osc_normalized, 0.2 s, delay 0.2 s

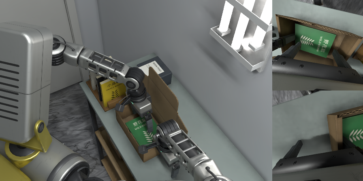R 362 -242 19, 0 0 -100, 42 91 0, 110. L 436 -89 69, -4 -19 -98, 41 89 -19, 107. Base. Camera -115 -482 1073, 50 38 -77, 59 -81 -1

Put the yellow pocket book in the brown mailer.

[0.000, 0.000, 0.000, 0.000, 0.000, 0.000, -1.00, 0.031, 0.087, 0.262, 0.050, -0.046, 0.013, -0.18, 0.000, 0.000, 0.000]
